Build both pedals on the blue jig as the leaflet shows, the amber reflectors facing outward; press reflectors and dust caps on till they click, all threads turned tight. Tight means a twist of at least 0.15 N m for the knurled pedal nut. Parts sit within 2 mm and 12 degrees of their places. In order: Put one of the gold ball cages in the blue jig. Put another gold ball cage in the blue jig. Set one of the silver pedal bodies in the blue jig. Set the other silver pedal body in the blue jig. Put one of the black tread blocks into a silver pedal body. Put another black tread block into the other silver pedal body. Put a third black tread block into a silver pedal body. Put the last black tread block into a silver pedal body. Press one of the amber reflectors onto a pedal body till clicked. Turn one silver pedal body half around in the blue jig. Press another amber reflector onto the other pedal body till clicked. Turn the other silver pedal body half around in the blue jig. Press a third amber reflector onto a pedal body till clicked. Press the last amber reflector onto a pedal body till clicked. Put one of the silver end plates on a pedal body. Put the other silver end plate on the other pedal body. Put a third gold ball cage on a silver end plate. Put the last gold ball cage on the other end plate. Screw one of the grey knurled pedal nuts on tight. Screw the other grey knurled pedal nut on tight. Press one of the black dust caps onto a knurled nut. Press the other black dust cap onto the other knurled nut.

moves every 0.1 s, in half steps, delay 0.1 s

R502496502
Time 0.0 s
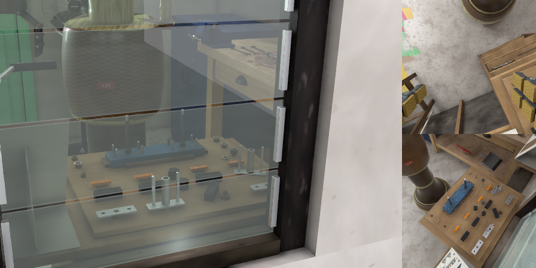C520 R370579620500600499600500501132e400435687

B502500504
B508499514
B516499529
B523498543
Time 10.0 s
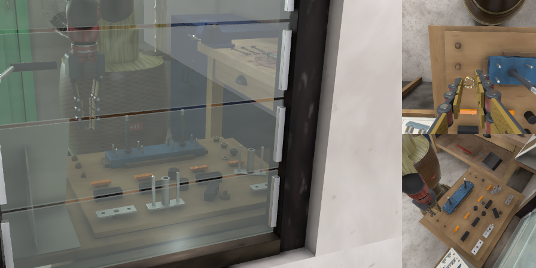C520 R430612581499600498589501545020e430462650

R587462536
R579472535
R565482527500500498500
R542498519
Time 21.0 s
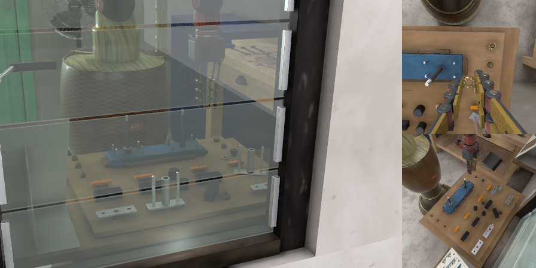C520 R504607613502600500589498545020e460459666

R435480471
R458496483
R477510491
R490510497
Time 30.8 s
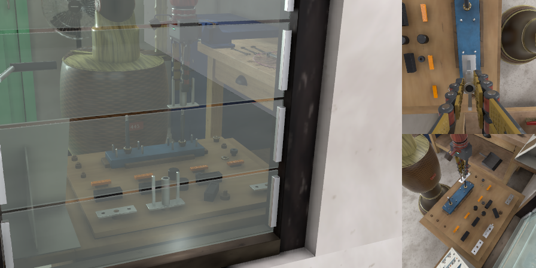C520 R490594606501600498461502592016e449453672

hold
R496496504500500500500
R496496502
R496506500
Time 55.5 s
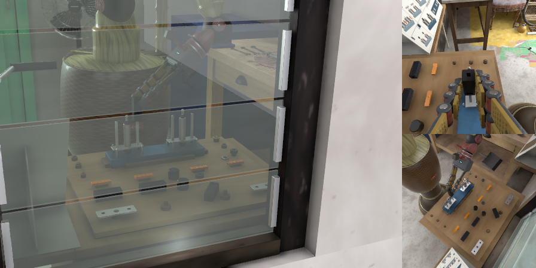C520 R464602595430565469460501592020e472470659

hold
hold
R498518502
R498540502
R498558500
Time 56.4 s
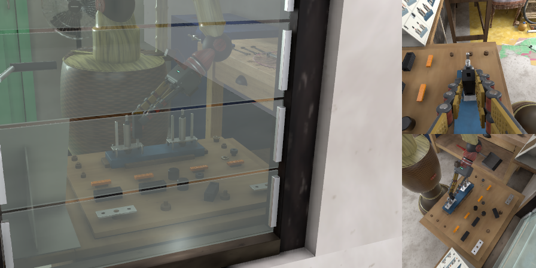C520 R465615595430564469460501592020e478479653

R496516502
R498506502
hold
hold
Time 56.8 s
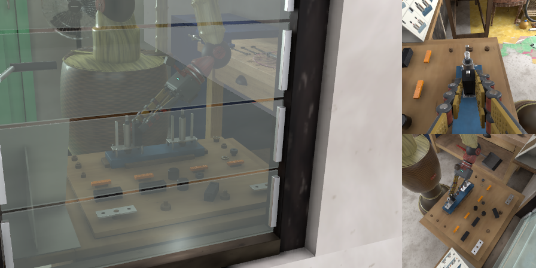C520 R464619596430565469460501592020e480481651

hold
R496498502500500500511
hold
hold
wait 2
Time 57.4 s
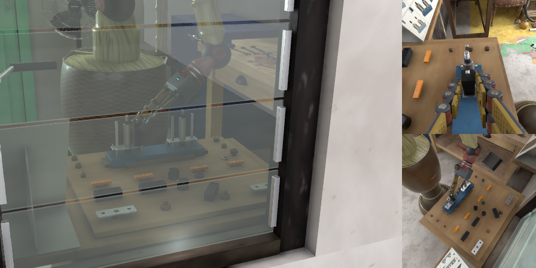C520 R464620596430564468460501591026e480481651

hold
R504486502
R515464508
R518442502501500494500
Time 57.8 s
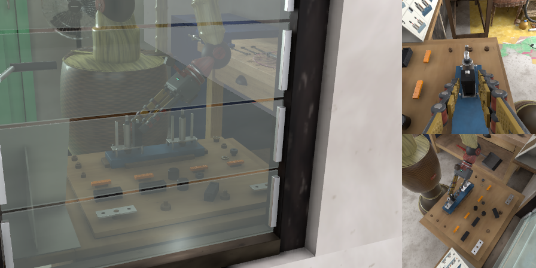C520 R465619596430564469460501592031e480481652

R509430489506500487500
R500444468510500479500
R497476453515502472500
R500506446516502466500
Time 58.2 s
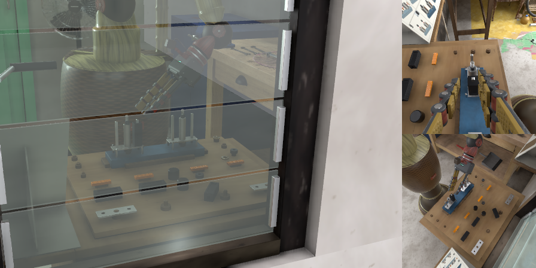C520 R467607594436571470459502591031e472471657

R504516442516500464500
R504518444516500464500
R502516446516500464500
R500518448516500462500
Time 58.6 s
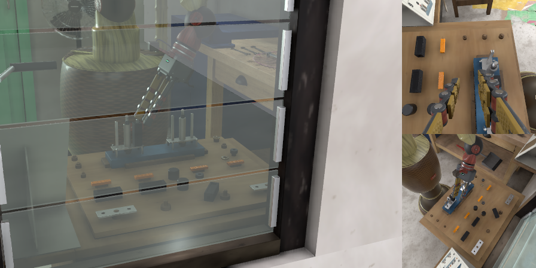C520 R468610582455587480460501592031e463468651

R500518446514500461500
R500518444514500463500
R502518444514500463500
R502518446516500464500
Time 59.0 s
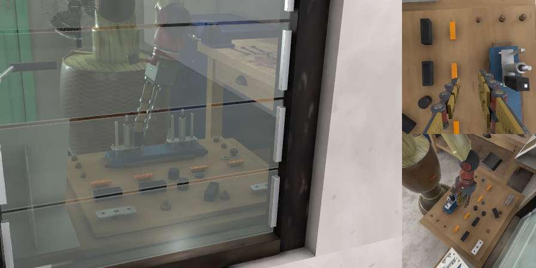C520 R468614570479597490461501592031e456469642

R502518446516500462500
R502518448516500462500
R502518446514500461500
R504518448514500463500
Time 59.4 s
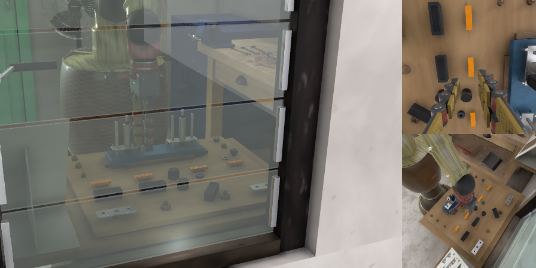C520 R469618559505600501461501592031e448475630

R504518446514500463500
R505524452514500465500
R502534460514500467500
R503538474511500477500
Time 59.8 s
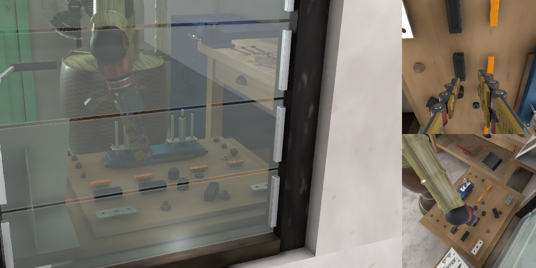C520 R469623547529595511461501592031e440487617

R501534488506500487500
R504522500
R504508504
hold
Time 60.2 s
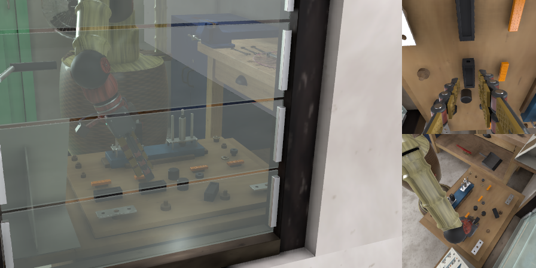C520 R469630543539591516461501592031e437497610

hold
hold
hold
hold
R504496504
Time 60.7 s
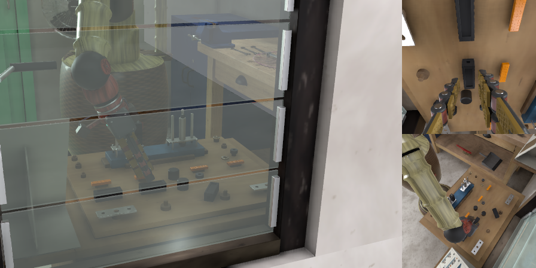C520 R469630543539591516461501592031e437497610

hold
hold
hold
R502510504
R502522504
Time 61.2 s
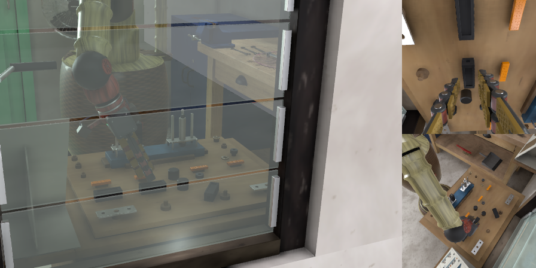C520 R470630543539591516461501592031e437497610

R502528504
R502524500
R500518502
R500512504
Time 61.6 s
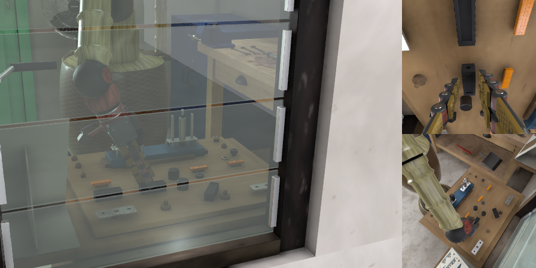C520 R470636543539591516461501592031e437501608

R500502502498500500500
hold
hold
R502496504500500500469
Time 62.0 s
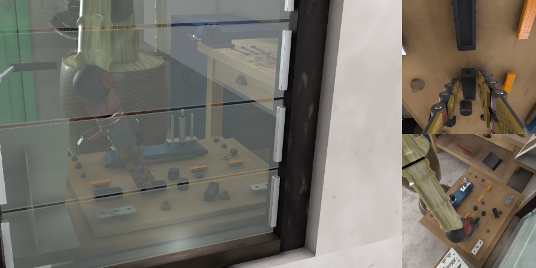C520 R470638543539591515461501592031e437502608

hold
hold
hold
hold
hold
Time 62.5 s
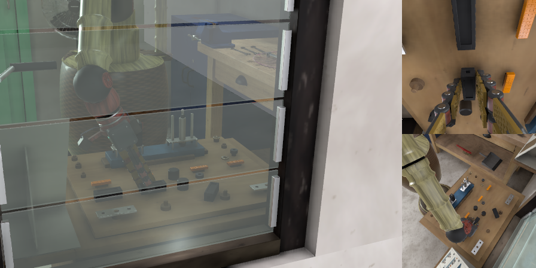C520 R470638543539591516461501592022e437502608

hold
hold
hold
hold
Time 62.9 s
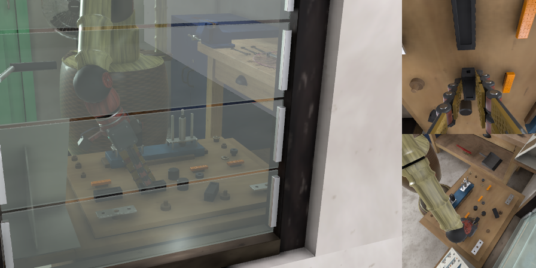C520 R470638543539591516461501592021e437502608

R505478511497500506500
R510458521495500511500
R518448540489500523500
R524454557486500533500
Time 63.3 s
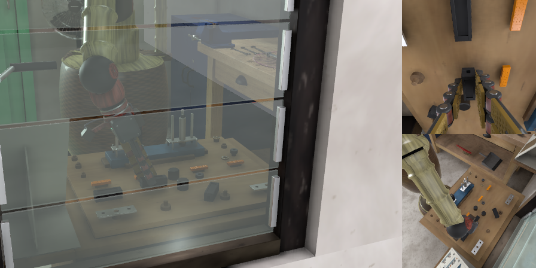C520 R471633545535593513461502592020e439497611

R527458563484500538500
R529458562484500538500
R527460561486500539500
R527460563486500539500
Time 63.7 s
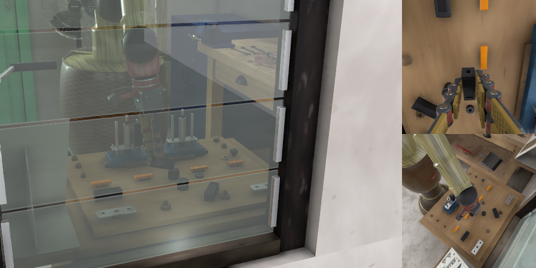C520 R477625558510599502461502592020e449482625

R525460563486500539500
R525458561484500536500
R525458561484500536500
R525458561484500538500
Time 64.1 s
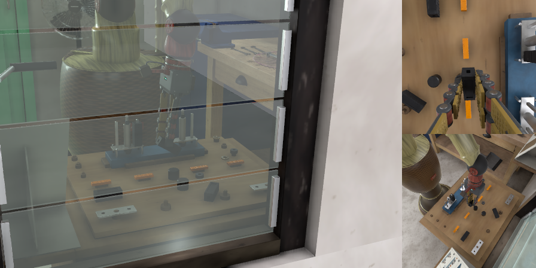C520 R483617570485598491461502592020e460473638

R525458561486500539500
R526458559484500538500
R526458559484500538500
R523458561484500538500
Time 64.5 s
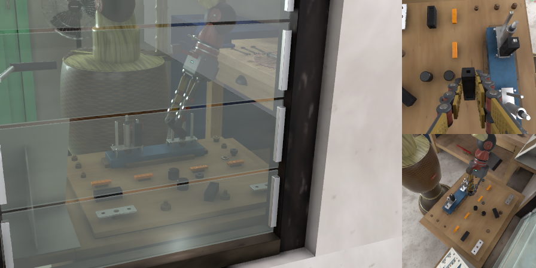C520 R488609582460590481460502592020e470470650

R523458561484502538500
R523458561484502538500
R523458561484502538500
R525458561484500538500
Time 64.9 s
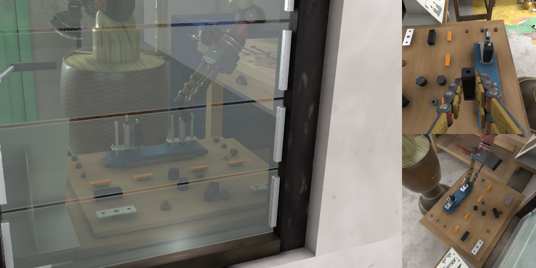C520 R494601595438574472460502592020e482472658

R523462561484500538500
R524470559484502536500
R520496553486502533500
R515522542489502527500
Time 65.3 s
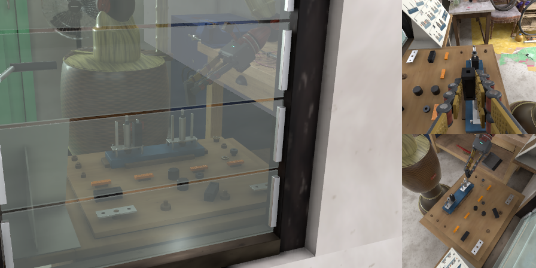C520 R500595607422553465460502592020e494477665

R507536525494500517500
R501532510
R496516504
R494504501
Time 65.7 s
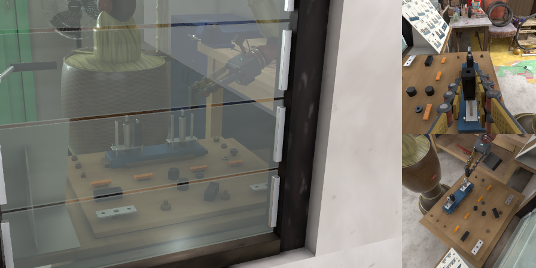C520 R502602611417543464460501592020e504487665

hold
hold
hold
hold
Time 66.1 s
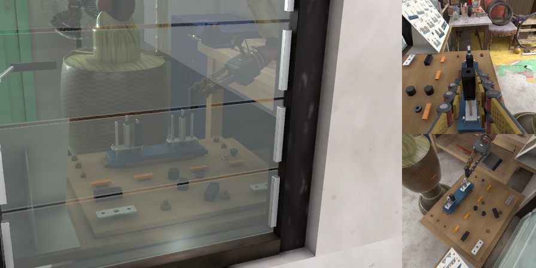C520 R502602611417543464460501592020e504487665

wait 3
R496496502
R494496499
hold
hold
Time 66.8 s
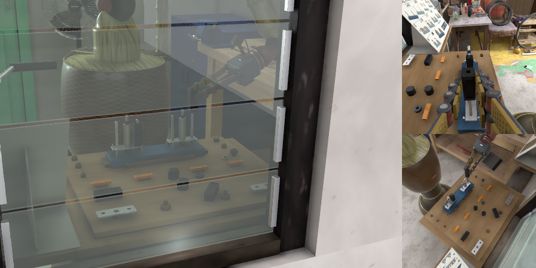C520 R501602611417543464460501592020e504487665

hold
R498500502500502502500
R498504502500504502500
R496508500500504502500
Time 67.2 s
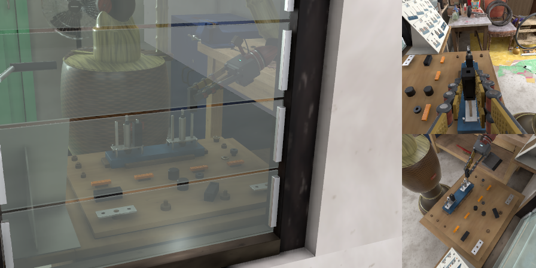C520 R501602611417542464461501592020e504487665

R496508500
R498506502
R498506502
hold
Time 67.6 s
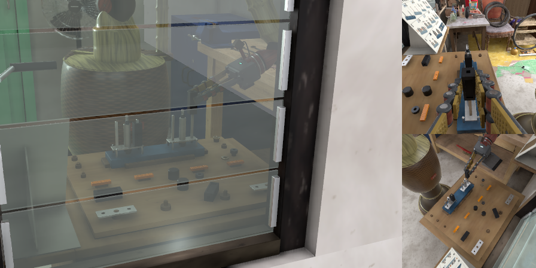C520 R501604611416542465462501593020e505490664

hold
R496498500
R496490502
R496484502
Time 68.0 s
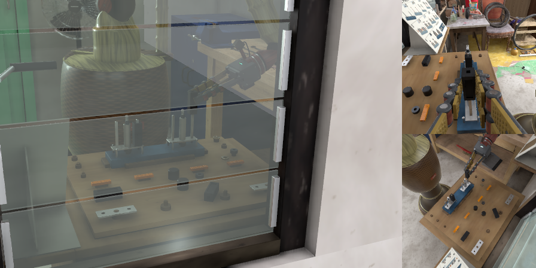C520 R501604611416542465462500593020e506490664

R496482502
hold
hold
hold
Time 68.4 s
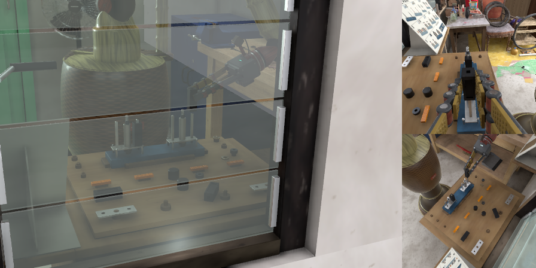C520 R501602611416542465462500593020e504488664

R498500502
R496504502
R496508502
R498508502
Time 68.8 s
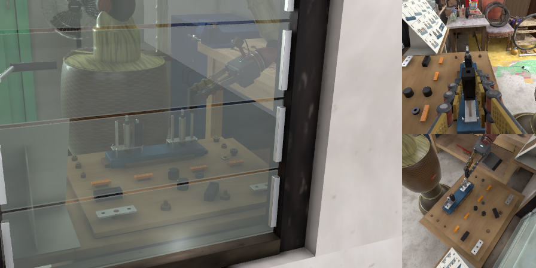C520 R501603611416542465462500593020e505488664

R498506502
R498506502
hold
hold
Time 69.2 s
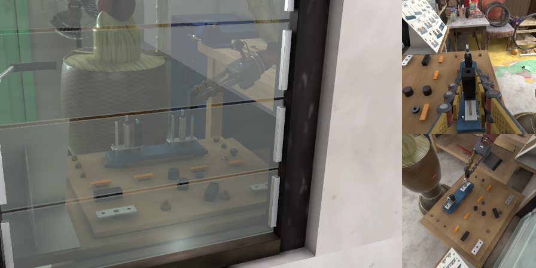C520 R501604611416542465462501593020e505490664

R494496499
R494488499
R494482501
R498482502
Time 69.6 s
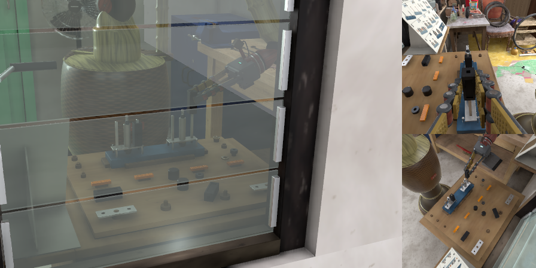C520 R501603611416542465462500592020e505489664

R498488502
hold
hold
R498502500500498500500
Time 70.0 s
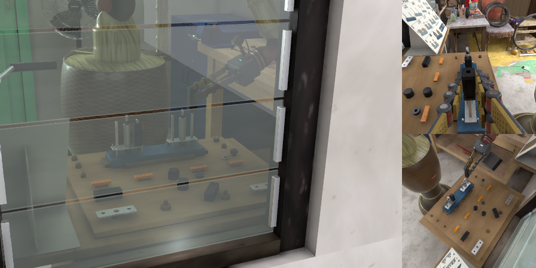C520 R501602611416542465462500592020e504488664

R498504500
R498508500
R498508500
R498508500
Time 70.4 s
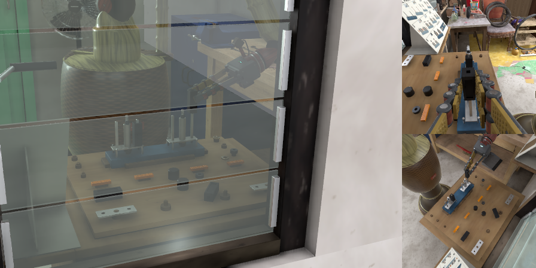C520 R501603611416542465461500592020e505489664

R498506500
hold
hold
R494496501
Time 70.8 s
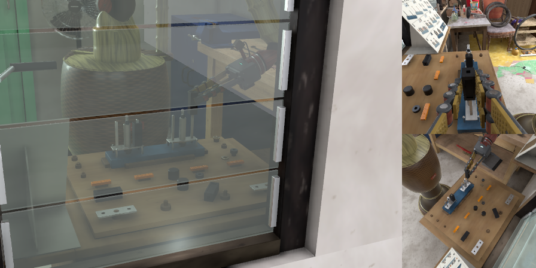C520 R502604611416542465461500592020e506490664

R494488501
R496482502
R498482502
R498488502
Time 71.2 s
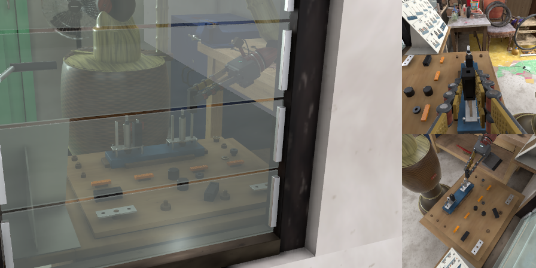C520 R501602611417542465461500592020e504488664

hold
hold
hold
R496502502
R496506502500502500500
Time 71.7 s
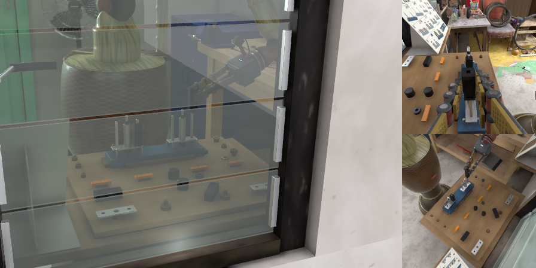C520 R501602611416542465461500592020e504488664

R496508500
R496508500
R496506500
R498506502
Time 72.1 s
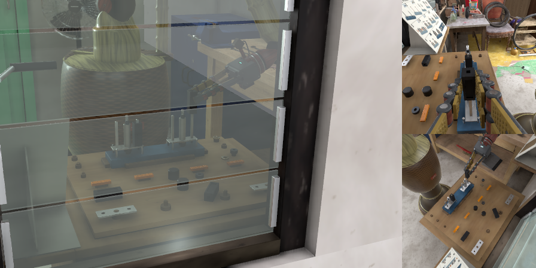C520 R501604611416542466462500593020e505489663

R496506502500500498500
hold
hold
R494498499
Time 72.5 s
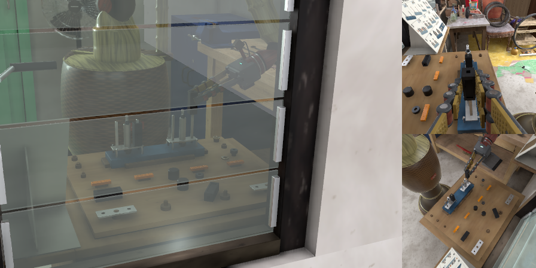C520 R501604611416542465462501593020e505490663

R494490499
R494484501
R496482502
hold
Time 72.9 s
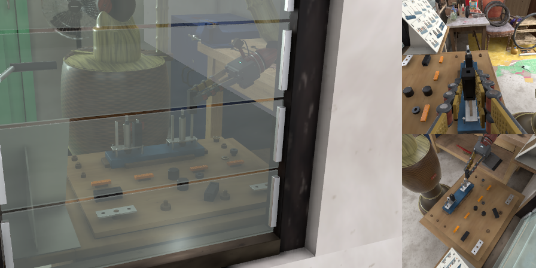C520 R501603611416543466462500593020e504488664

hold
hold
hold
R498496502
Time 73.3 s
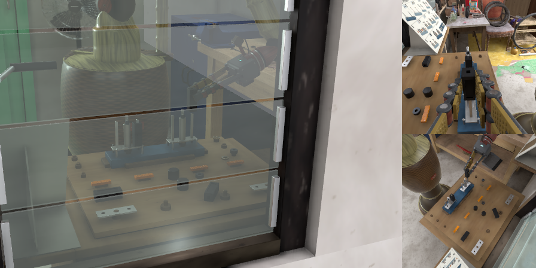C520 R501602611416542466462500593020e504488664

R498498502
R500502502
R500506502
R500508502
